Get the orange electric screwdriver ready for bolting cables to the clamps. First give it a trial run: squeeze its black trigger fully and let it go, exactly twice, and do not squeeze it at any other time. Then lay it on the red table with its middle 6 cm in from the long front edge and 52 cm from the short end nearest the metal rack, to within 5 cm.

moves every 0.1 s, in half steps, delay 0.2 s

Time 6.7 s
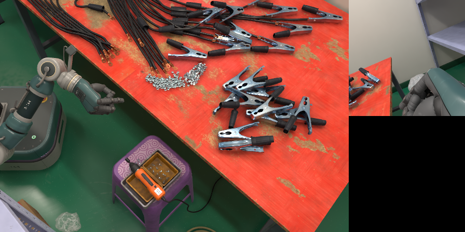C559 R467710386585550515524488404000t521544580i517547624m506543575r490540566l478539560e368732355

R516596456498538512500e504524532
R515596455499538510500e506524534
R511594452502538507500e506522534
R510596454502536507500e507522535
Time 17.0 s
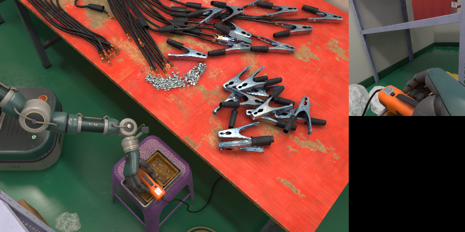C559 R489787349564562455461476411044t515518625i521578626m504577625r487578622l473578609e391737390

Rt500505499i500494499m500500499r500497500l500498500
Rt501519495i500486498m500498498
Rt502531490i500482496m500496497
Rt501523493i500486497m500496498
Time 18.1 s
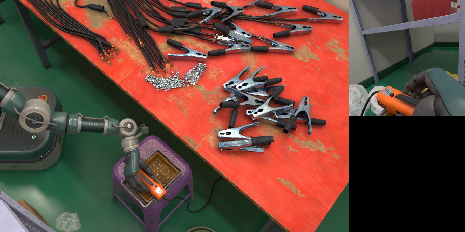C559 R489787349564562455461476411033t515524624i522575626m504570625r487565622l472567609e391737390

R499496502t503528491m500490497
Rt503530489i498478494m500489496
Rt503531489
hold
Rt504531489
hold
R497490500503498497500
R497478500506496492500
R500458497510492488500e470510449
R507436498514486483500
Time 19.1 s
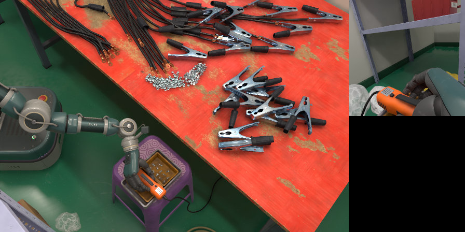C559 R489787349564562456461476411032t515524624i521574626m504569625r487565622l472567609e390737389

R511416496517486483500
R515400497514488486500
R517390501508492491500
R515390507
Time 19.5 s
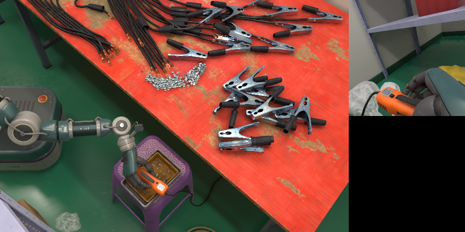C559 R491776349574559467467489406032t514524624i521574626m504570625r487565622l472567609e383739378

R514390512497498500500e522472490
R511388515495502503500e531464495
R510390522492502506500e537462502
R511390530492504509500t507531489m501488496r500499500e542462515
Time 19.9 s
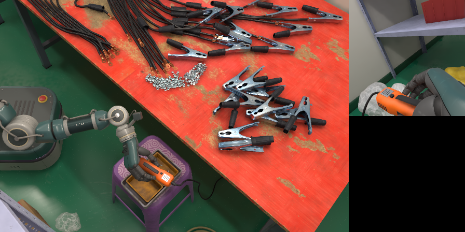C559 R494754350577557471470492405032t513525624i521574626m504570625r487565622l472567609e384735374

R513394537491504511500e548458524
R518396544489504509500e551452532
R526406550489502509500e552448541
R533418557489500509500e553446549
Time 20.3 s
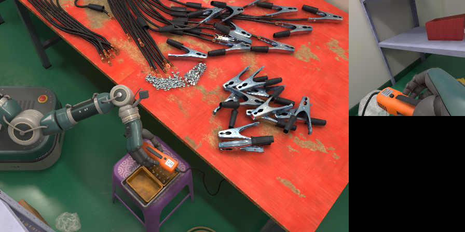C559 R497733355572560466468485406032t515524624i521574626m504569626r487565622l472567609e392727375

R535434558492498506500
R530448551495496503500
R522466536497496500500
R510482519
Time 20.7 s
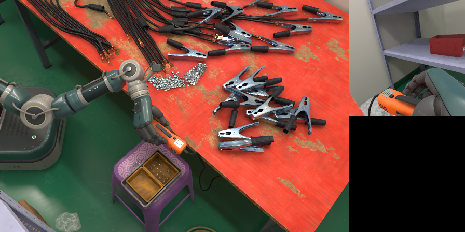C559 R504716365568563462469477408032t515524624i520573625m504569625r487564622l472567609e403717384

hold
hold
hold
hold
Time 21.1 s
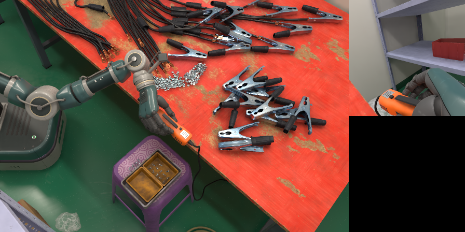C559 R507713369568563461470476408032t516524624i520573625m504569625r487564622l472567609e406713389

hold
hold
hold
hold
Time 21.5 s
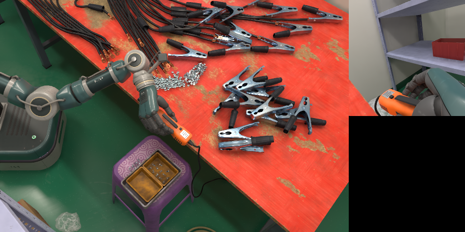C559 R507713369568563461470476408032t516524624i520573625m504569625r487564622l472567609e406713389

hold
hold
hold
hold
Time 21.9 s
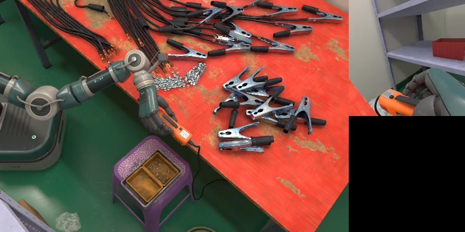C559 R507713369568563461470476408032t516524624i520573625m504569625r487564622l472567609e406713389

hold
Rt503532489i500480495
hold
hold
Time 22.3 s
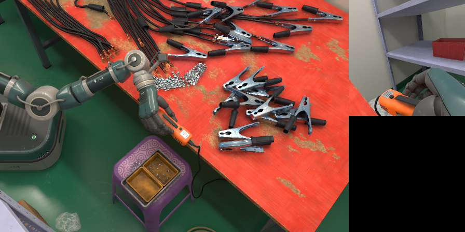C559 R507713369568563461470476408032t516524624i520573625m504569625r487564622l472567609e406713389

R499496504
R507500516498498499500
R518508531498496496500
R529518543497492495500
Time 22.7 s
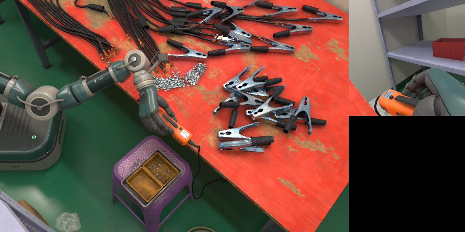C559 R507713369568562461470476408032t515524624i521572626m504569625r487564622l472567609e406713389

R534524547494490495500
R535530545495488496500
R532532543500488497500
R523530532501490498500
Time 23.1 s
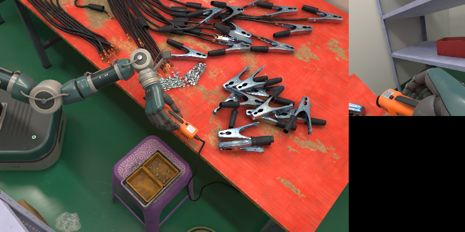C559 R513717376571559462473473408032t515524624i521572625m504569625r487564622l472567609e408712395

R514522527501492498500t506533488
R508522528
R504524529
R502524525
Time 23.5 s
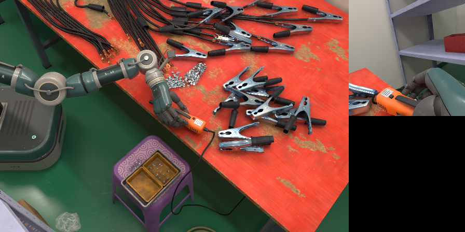C559 R519723383574558465478473406032t514524624i521572625m504569626r487564622l472567609e409711402

R501520514
R499516507
Rt502531488
R499512502
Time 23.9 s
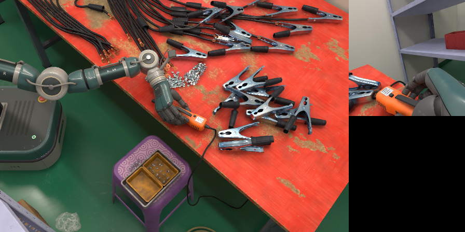C559 R520727387575557465478472406031t517525624i522573626m504569626r487564622l472567609e410711406

Rt501530489i498478494m500488495
hold
hold
Rt500529490
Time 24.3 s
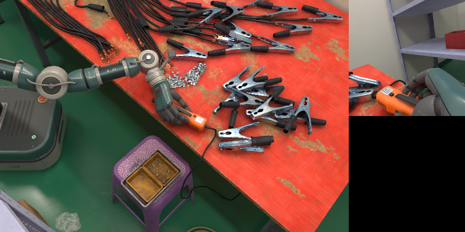C559 R520727388575557466478473406031t518526624i521574626m504569626r487564622l472567609e410711407

hold
hold
hold
hold
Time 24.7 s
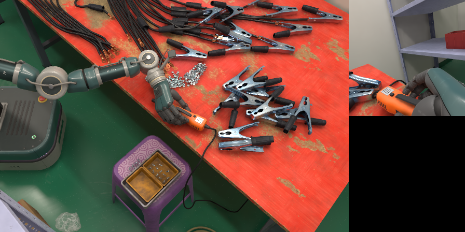C559 R520727388575557466478473406031t517526624i521574626m503569625r487564622l472567609e410711407

hold
Rt499529489
R500512500t499519494i500485497m501492497
Rt500505499i500496499m500498499
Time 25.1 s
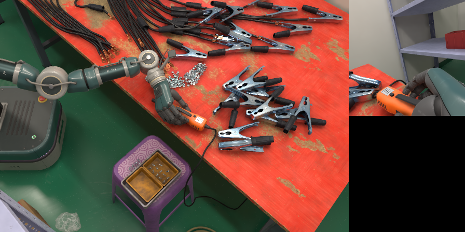C559 R520727388575557466478473406031t517526624i521574626m503569625r487564622l472567609e410711407

Rt500499500i500501500m500501500r500501500l500501500
Rt500499500i499501500m500501500r500502500l500502500
Rt500498500i499501500m500501500r500503500l500503500
Rt500498500i499501500m500502500r500503500l500503500
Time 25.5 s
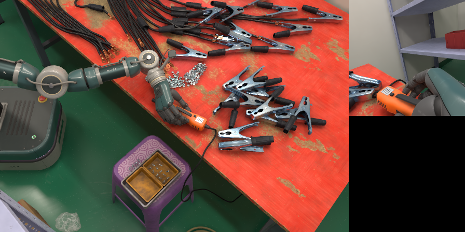C559 R520728388575557466478473406034t517525624i521576625m504571626r487565622l472567609e410711407

R496504499t499491500i500505500m500506500r500509500l498507500
Rt498487500i500511499m500512499r500514500l498513500
Rt498490500i501511499m500509499r500513500l498513500
Ri501504500m500504500l499512499
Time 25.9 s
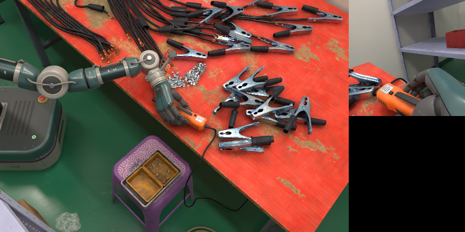C559 R520729388574558467479473406042t517521624i520580626m504575626r487570622l474571609e410711407

Rt499499500i500497500l499508499
Ri500494500l500502500
R497492500t500496500i500500501m501504500r500505500l500502500
R497476500t500490500i500508500m501509500r500510500l500505499
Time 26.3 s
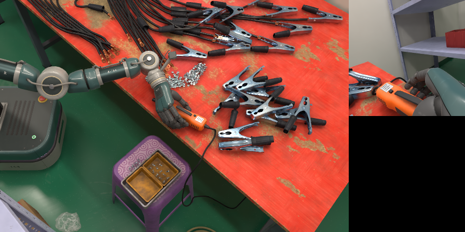C559 R520729388574558467479473406059t515511624i521587625m503583625r487582622l472587609e410711407

R494456500t500489500i500509500m500511500r500511500l501506499
R486444501m500507500
R477438502l500503499
R466432503e497502466
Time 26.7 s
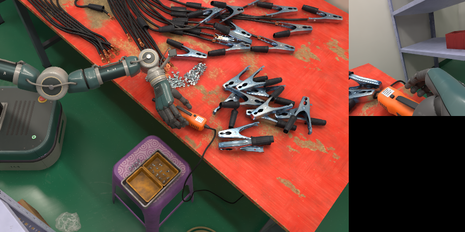C559 R520725388574558467479473406074t515503624i521592625m504591625r487592622l472593608e410711406

R459424502l499502499
R457422501
R462428502
R472438502
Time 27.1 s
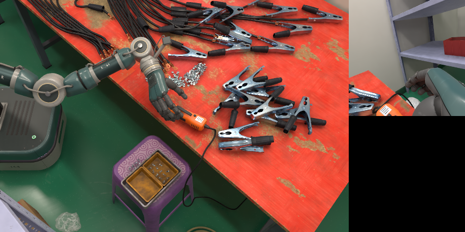C559 R514711388574558467479473406080t515499624i521594625m504594625r487594622l473596607e409711399

R479454503l500499500
R489474501
Rl500501500
R499498502
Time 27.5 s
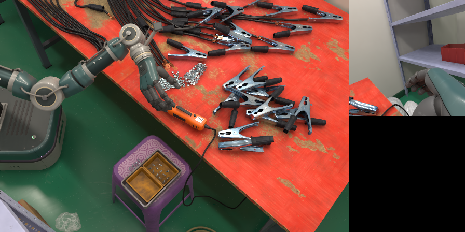C559 R508698388574558467479473406080t515499624i521594625m504594625r487595622l472595607e409710395

hold
hold
hold
hold
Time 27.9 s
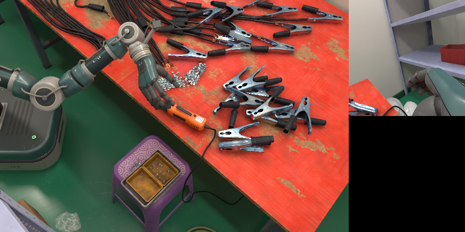C559 R507698388574558467479473406080t515499624i521594625m504594625r487595622l472596606e409710395

hold
hold
hold
hold
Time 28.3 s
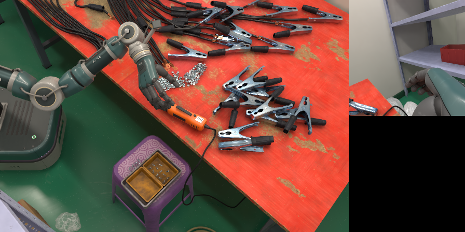C559 R507698388574558467479473406080t515499624i521594625m504594625r487595622l472596607e409710395

hold
hold
hold
hold
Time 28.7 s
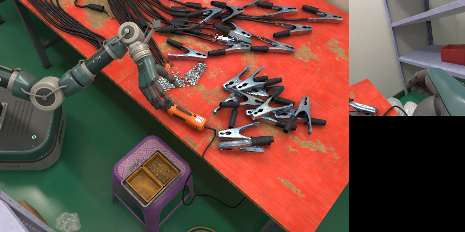C559 R507698388574558467479473406080t515499624i521594625m504594625r487595622l472596607e409710395

hold
hold
hold
hold
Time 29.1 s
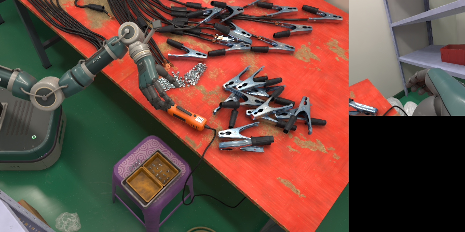C559 R507698388574558467479473406080t515499624i521594625m504594625r487595622l472596607e409710395

done
